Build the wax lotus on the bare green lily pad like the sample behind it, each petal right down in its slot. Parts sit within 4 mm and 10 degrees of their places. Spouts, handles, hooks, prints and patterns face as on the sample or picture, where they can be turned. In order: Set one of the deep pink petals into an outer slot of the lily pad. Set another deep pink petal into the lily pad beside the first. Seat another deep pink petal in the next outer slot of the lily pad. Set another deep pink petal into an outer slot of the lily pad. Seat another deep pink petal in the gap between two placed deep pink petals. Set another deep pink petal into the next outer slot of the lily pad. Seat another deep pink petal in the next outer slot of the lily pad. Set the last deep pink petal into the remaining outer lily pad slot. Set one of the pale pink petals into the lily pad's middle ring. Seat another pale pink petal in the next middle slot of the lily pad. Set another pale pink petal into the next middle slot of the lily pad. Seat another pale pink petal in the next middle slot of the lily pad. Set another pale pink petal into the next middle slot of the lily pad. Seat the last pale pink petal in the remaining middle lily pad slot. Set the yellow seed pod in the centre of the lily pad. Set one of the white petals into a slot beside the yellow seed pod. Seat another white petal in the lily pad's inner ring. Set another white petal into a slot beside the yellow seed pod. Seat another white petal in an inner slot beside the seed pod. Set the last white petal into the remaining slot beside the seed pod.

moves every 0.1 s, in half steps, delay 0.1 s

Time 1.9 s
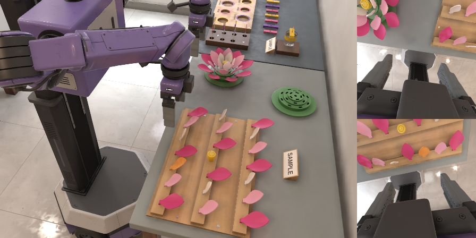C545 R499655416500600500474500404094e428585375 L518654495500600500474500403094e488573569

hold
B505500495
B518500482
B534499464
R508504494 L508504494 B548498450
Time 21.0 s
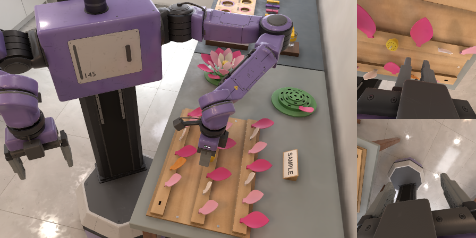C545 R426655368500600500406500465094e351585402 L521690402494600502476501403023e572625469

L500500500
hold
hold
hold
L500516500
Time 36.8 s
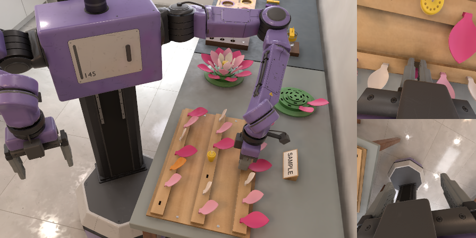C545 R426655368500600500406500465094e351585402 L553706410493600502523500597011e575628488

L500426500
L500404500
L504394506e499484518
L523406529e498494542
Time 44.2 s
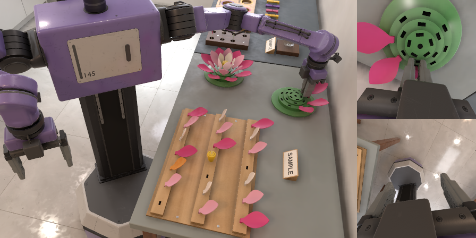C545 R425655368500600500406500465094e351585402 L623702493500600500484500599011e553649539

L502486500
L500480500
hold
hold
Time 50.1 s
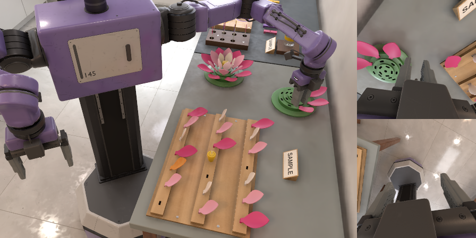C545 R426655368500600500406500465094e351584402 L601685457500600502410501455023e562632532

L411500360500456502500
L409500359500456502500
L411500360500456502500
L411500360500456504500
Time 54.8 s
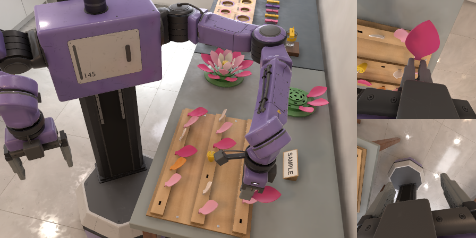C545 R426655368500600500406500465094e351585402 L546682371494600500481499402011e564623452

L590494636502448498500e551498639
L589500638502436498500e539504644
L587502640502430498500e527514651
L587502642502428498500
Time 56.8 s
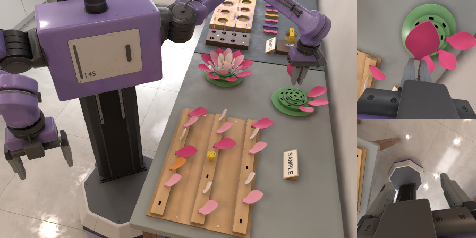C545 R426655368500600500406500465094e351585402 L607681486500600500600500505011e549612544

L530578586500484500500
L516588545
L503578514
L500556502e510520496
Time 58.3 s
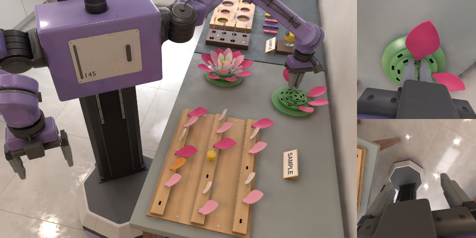C545 R426655368500600500406500465094e351585402 L612700500500600500599500515011e547617546

L496514502
L498514500
L500514500
L500512500
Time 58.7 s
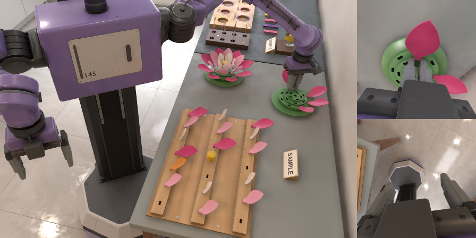C545 R426655368500600500406500465094e351585402 L611702501500600500599500515011e548617546

L500508500
L500504500
hold
hold
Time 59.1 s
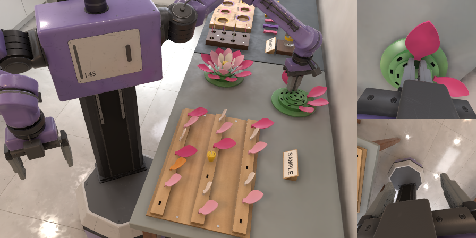C545 R426655368500600500406500465094e351585402 L612703501500600500599500515011e548617546

L500502500500500500510
L500502500500500500506
hold
hold
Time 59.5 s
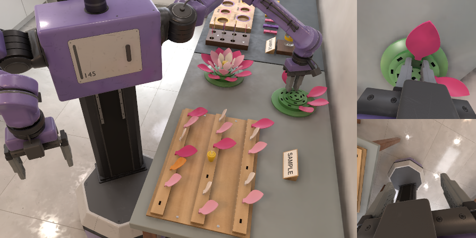C545 R426655368500600500406500465094e351585402 L611703500500600500599500515021e548617546

L500498500494500500500
L500488500480500497500
L500480500464500494500
L500478504450500492500
L498484504452500492483e442544541
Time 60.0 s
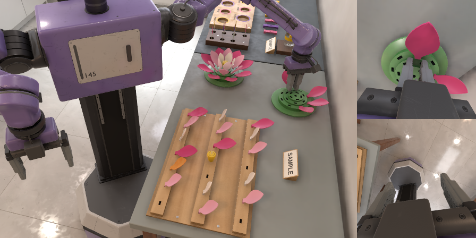C545 R426655368500600500406500465094e351585402 L612702500501600490599500515017e544618549

Le459536528
L500498500
L502500498498500500500
L502504500
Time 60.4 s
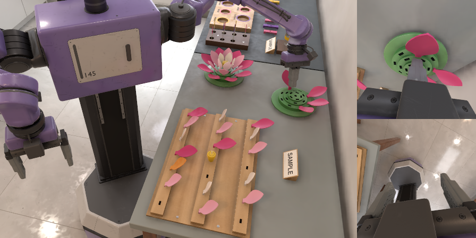C545 R426655368500600500406500465094e351584402 L611700501505595470599500515000e537624554

L500510500
L500518500
L500524500
L500524500
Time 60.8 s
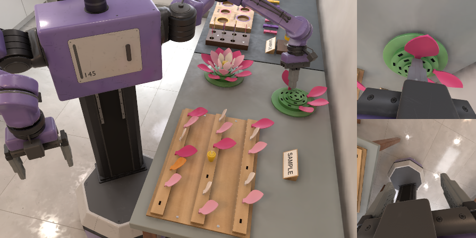C545 R426655368500600500406500465094e351584402 L611701501505595470599500515000e537625554

L500520500
L500518502
hold
hold
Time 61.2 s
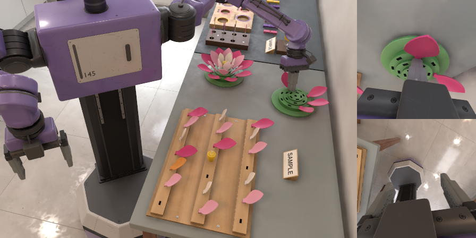C545 R426655368500600500406500465094e351584402 L612704501505595469599500515000e538626554

L500508502
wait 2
L500494502
L500474502
L498434500e488480505
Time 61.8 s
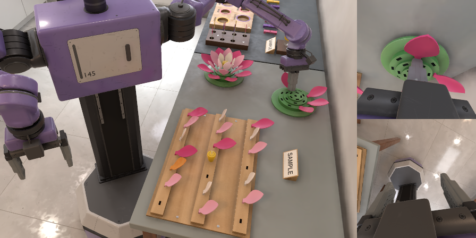C545 R426655368500600500406500465094e351584402 L612704501505595469599500515000e538626554

L492400492500504500500e482470507
L474382467502522500500e490464502
L453386436506544500523e502462494
L434410409510574500500e521470485
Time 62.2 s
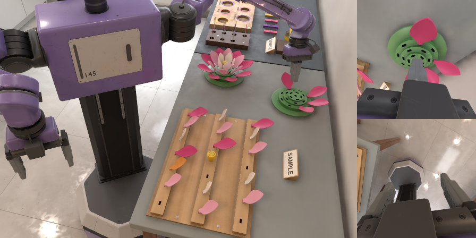C545 R426655368500600500406500465094e351585402 L610690499504595470599499512000e535621555

L421440394512598499500e539486476
L413468390512614497500e554498467
L411482392512622495500e562510461
L411492396510622492500
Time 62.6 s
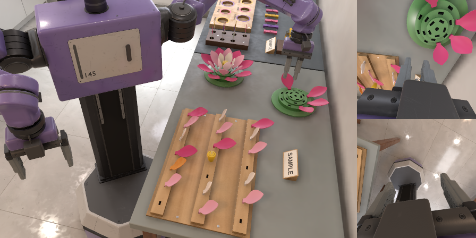C545 R426655368500600500406500465094e351584402 L598677483492597477592499462023e540617552

L411496400510622490500
L409500403508622490500
L406500405507622488500
L398500405503618488500
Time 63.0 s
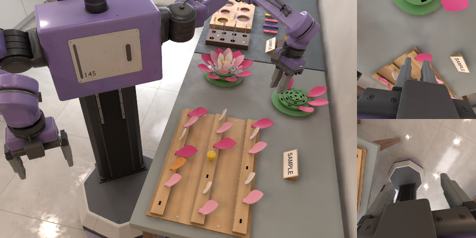C545 R426655368500600500406500465094e351584402 L582676465486599493542500409023e552620543

L390500405499612488500
L378500406498590490500
L370500408498566494500
L362500411498536498500
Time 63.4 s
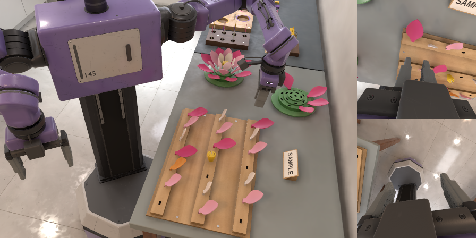C545 R426655368500600500406500465094e351584402 L564676448492600502475500403023e563623531

L358500415498516500500
L354500423
L353500427
L359502435
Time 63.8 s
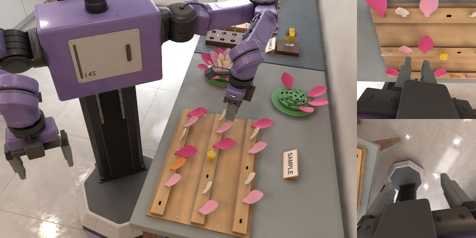C545 R426655368500600500406500465094e351584402 L539676434494600503459501409023e572627510

L375504444e505526352
L406510459
L439512473
L471510487
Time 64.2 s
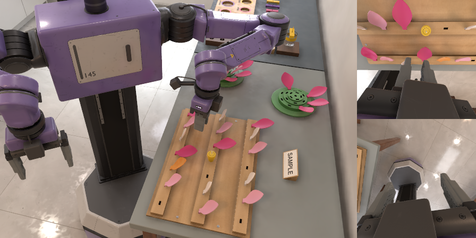C545 R426655368500600500406500465094e351585402 L517677424495600503459501409023e575632485

hold
hold
hold
hold
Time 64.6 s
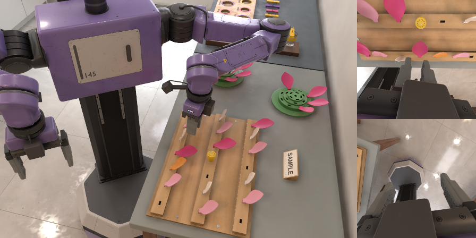C545 R426655368500600500406500465094e351585402 L513678422494600503460500408023e574633480

hold
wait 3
B496500503
B485500511
L500500504 B469499523
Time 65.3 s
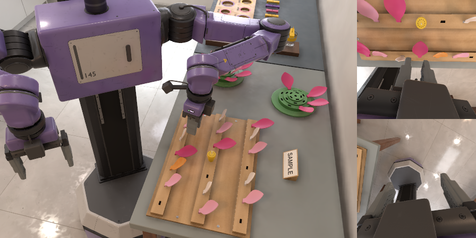C545 R426655368500600500406500465094e351585402 L513678423494600503460500408023e574633481

R500496508 B454499534
B445498540
L500496508 B442498541
B446498539
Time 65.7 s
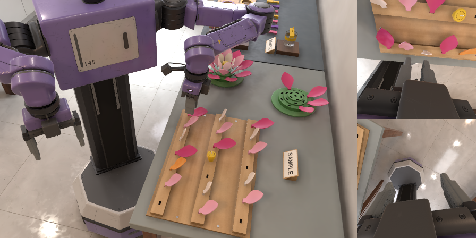C545 R430655386500600500410500456094e352585410 L511678448493600502469500405023e568633507

B455499531
B470499521
B486500510
hold
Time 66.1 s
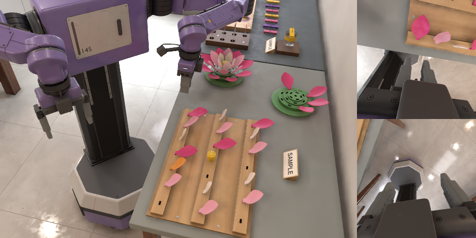C545 R431655401500600499414500449094e352585420 L507678470494600501477499403023e558633537

R502504492 L502504492
hold
hold
hold
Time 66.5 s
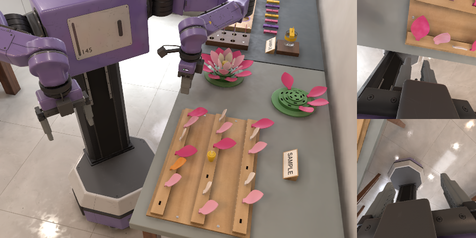C545 R432655400500600500414500449094e352585420 L508679468493600502477500403023e557633538

hold
hold
hold
hold
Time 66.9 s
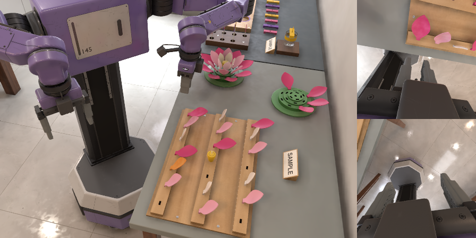C545 R432655400500600500414500449094e351585420 L508678469493600501477500403023e557633538

hold
L500510500
L500524500
L500544500
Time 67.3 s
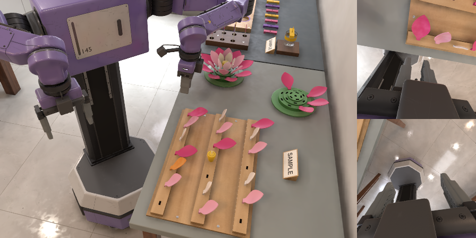C545 R431655400500600500414500449094e351585420 L508679469493600501477500403023e557633538

L498558500
L500556500
L500544502
L500524500
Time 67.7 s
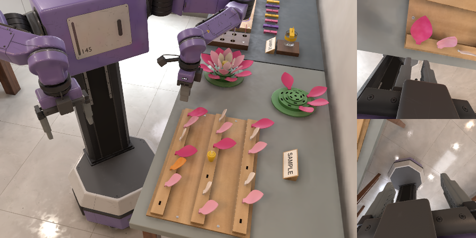C545 R432655400500600500414500449094e351585420 L507688469493600502477500403023e557636538

hold
hold
hold
L500514500
L502532500e498518504
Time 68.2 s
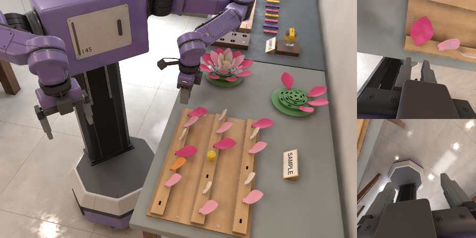C545 R432655400500600500414500449094e351585420 L507690469493600501477500403023e557637538

L502552500e496526502
L502562500e496528504
L500562500
L500554500
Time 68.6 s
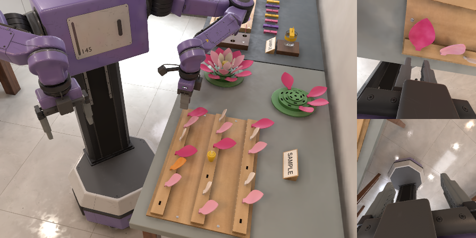C545 R432655400500600500414500449094e351585420 L508698469493600502477500403023e557640539

L498540500
L500526500
hold
hold
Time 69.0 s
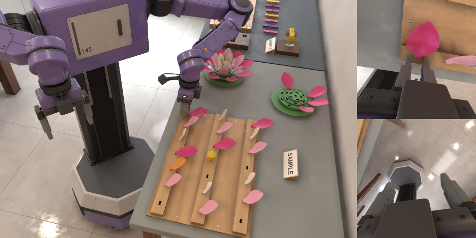C545 R432655400500600500414500449094e351585420 L507706469493600502477500403023e556643538

hold
L500500500500500500484
hold
hold
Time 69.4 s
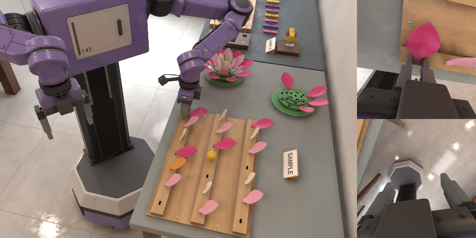C545 R432655400500600500414500449094e351585420 L507706469493600501477500403011e556643539

hold
hold
L502500500500500500504
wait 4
L500490500
L500478500
L500454500
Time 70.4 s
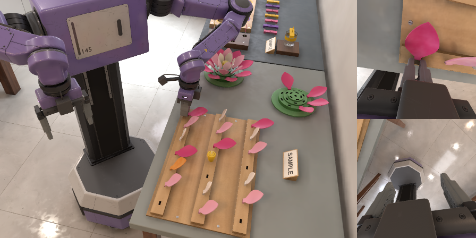C545 R431655400500600500414500449094e351585420 L507706469493600502477500403011e556643539

L500432500
L500400500e504470498
L508380502500498500500
L535378512500488500500
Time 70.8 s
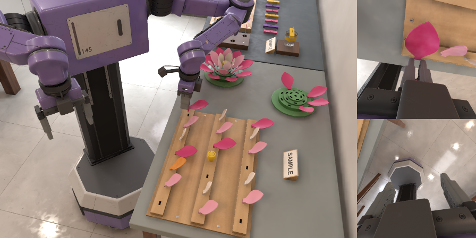C545 R432655400500600500414500449094e351585420 L508695469493600501477500403011e557639539

L571392521500478498500
L607420529502458498500
L632448536502442496500
L648472539502428496500
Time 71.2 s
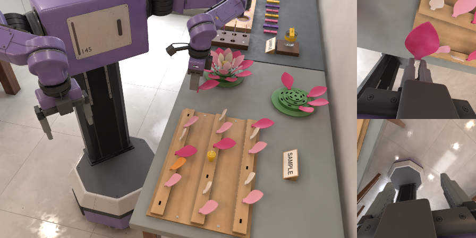C545 R431655400500600500414500449094e351585420 L517676471494600500488499401011e556630547

L654488542500422496500
L654494544500420494500
L654498544502418494500
L654500544504418494500
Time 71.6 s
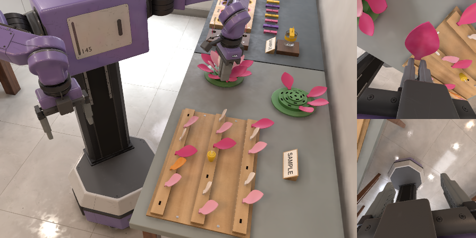C545 R432655400500600500414500449094e351585420 L543672478496600498532500405011e552628562

L656502544504422496500
L656502544502434496500
L656502544502448496500
L654504544502468496500
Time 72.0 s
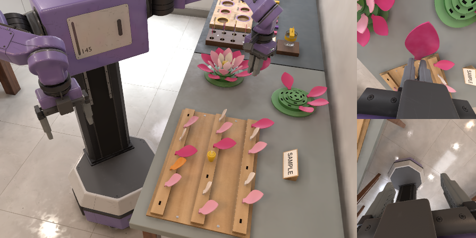C545 R432655400500600500414500449094e351585420 L570672485498600499571501430011e550628567

L654508544502482496500
L652520541
L648534539e518510455
Re500504500 L634562537e518518451
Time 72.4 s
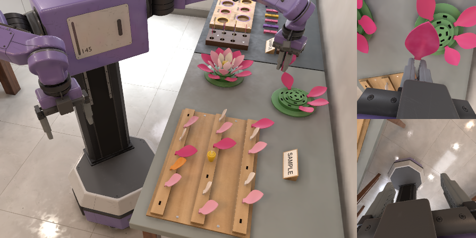C545 R432655400500600500414500449094e351585420 L597673493499600500581501442011e552628563

L615586532
L577606522
L541610512
L514590505
